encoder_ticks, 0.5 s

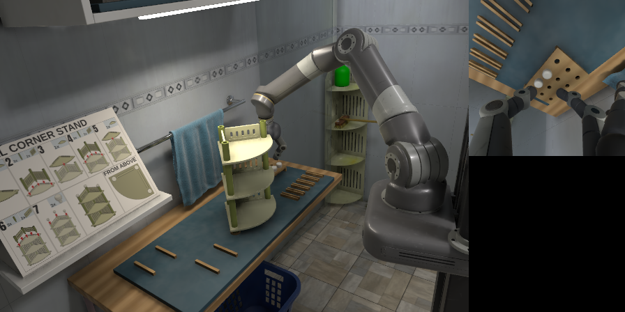R joints 58 47 37 87 -64 58 -38, 601 -403 131, 9 -24 -97, 93 36 0, 37, tips 0 -31 176, 30 125 157, 0 29 178, -30 125 157. Torso joints 710. Base. Camera 100 949 802, 40 -82 -42, -91 -40 -9
2707,2587,2467,3042,1322,2705,1613,37,0,-31,176,30,125,157,0,29,178,-30,125,157,710,0,0,2048

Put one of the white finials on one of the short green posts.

2696,2608,2451,3051,1305,2669,1655,37,0,-31,176,30,125,157,0,29,178,-30,125,157,711,0,0,2048
